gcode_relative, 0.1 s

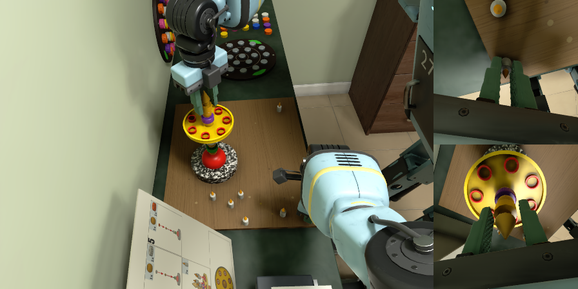R 576 -28 1063, 0 0 -100, -72 -69 0, 33. L 341 142 853, 0 0 -100, -50 -87 0, 13. Base. Camera 498 485 1535, 8 -64 -77, -100 -3 -8

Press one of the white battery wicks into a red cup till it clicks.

T1 G91 G1 X-0.2 Y0.9 Z0.3 A-0.1 B-0.1 C11.8 S32.9
T2 G91 G1 X0.0 Y0.0 Z0.0 A0.0 B0.0 C0.0 S0.0
